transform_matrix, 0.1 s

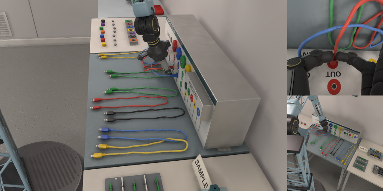R 736 -189 895, 44 -4 -90, 31 94 11, 3, tips 0 -15 157, 30 114 166, 0 11 160, -30 115 165. Camera 35 -1026 1566, 44 65 -62, 84 -54 3
matrix: -0.844 0.311 0.437 0.736 0.326 0.944 -0.042 -0.189 -0.426 0.107 -0.898 0.895; gripper: 0.003; thumb: 0.000 -0.015 0.157; index: 0.030 0.114 0.166; middle: 0.000 0.011 0.160; ring: -0.030 0.115 0.165

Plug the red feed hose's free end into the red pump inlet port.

matrix: -0.843 0.307 0.442 0.752 0.323 0.946 -0.041 -0.193 -0.430 0.109 -0.896 0.897; gripper: 0.000; thumb: 0.000 -0.011 0.155; index: 0.030 0.109 0.169; middle: 0.000 0.003 0.156; ring: -0.030 0.108 0.170
